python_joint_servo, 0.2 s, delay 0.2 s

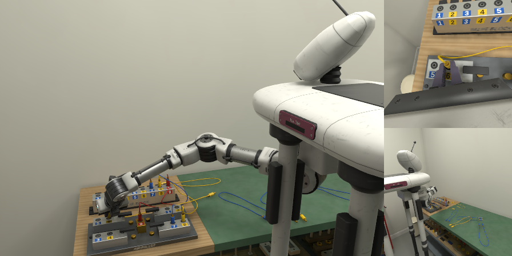R joints -36 95 -111 69 60 -74 100, 614 623 81, 64 18 -75, 27 -96 -1, 13. Torso joints 668. Base. Camera -588 589 774, 93 -24 -29, -26 -97 -2
arm.servo_j([-0.630, 1.666, -1.943, 1.207, 1.049, -1.299, 1.740])
arm.gripper.move(0.013)
torso.move(0.668)
base.move(0.000, 0.000, 0.000)

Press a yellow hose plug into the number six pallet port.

arm.servo_j([-0.636, 1.638, -1.949, 1.186, 1.038, -1.283, 1.738])
arm.gripper.move(0.000)
